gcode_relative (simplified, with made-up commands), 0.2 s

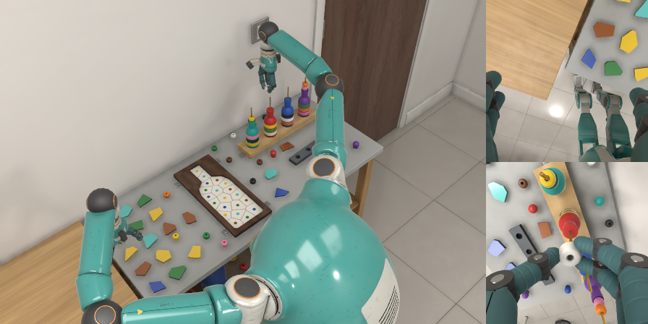R 477 -608 271, 1 1 -100, 78 -62 0, 12, tips 0 -14 145, 12 15 146, -12 15 146. L 475 240 252, 0 0 -100, 0 -100 0, 126, tips 0 75 145, 12 -74 147, -12 -74 147. Base. Camera -272 726 1434, 39 -58 -71, -86 -51 -4

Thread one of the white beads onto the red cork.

T1 G91 G1 X-1.0 Y-5.2 Z-8.7 A0.0 B0.0 C0.0 S0.3
